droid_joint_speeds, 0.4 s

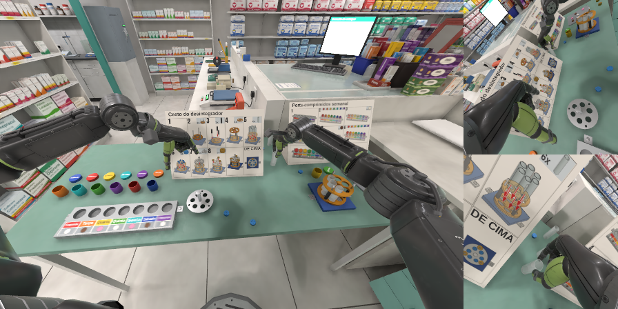R joints 81 15 -83 52 65 -54 26, 696 -83 79, 0 0 -100, 96 26 0, 11, tips 15 28 124, 15 64 125, 7 44 69, -10 40 61, -20 39 55. L joints 95 72 -82 117 90 -64 11, 453 251 202, 0 0 -100, -82 58 0, 65, tips 15 7 124, 15 -101 125, 6 -43 74, -10 -40 66, -21 -39 59. Torso joints 455. Base. Camera 107 18 552, 74 14 -66, 19 -98 0

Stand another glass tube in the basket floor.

[0.03, 0.02, 0.01, 0.03, 0.01, -0.04, 0.00, 1.00, -0.002, -0.002, 0.000, 0.000, 0.000, 0.000, 0.000, 0.000, -0.011, 0.001, 0.002, -0.011, -0.002, 0.003, -0.006, 0.00, 0.00, 0.00, 0.00, 0.00, 0.00, 0.00, 0.33, 0.000, 0.000, 0.000, 0.000, 0.000, 0.000, 0.000, 0.000, 0.000, 0.000, 0.000, 0.000, 0.000, 0.000, 0.000, 0.000, 0.000, 0.000, 0.000]
